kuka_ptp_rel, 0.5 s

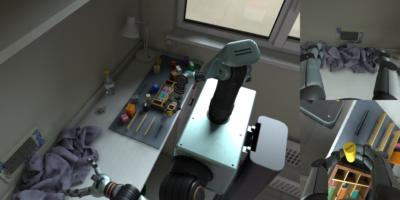R joints -28 60 99 86 -58 -39, 341 -395 78, 14 44 -89, 80 47 36, 21, tips 0 -19 145, 12 19 147, -12 19 146. L joints -29 6 138 -3 -31 98, 481 246 316, 98 0 -19, 0 -100 0, 126, tips 0 75 145, 12 -74 147, -12 -74 147. Torso joints 810. Base. Camera 42 474 1210, 30 -60 -74, -90 -44 -1

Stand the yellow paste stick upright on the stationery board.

R: PTP_REL {A1 11.41, A2 -7.36, A3 -14.90, A4 11.24, A5 -14.78, A6 7.64}
R: GRIP(6.6)
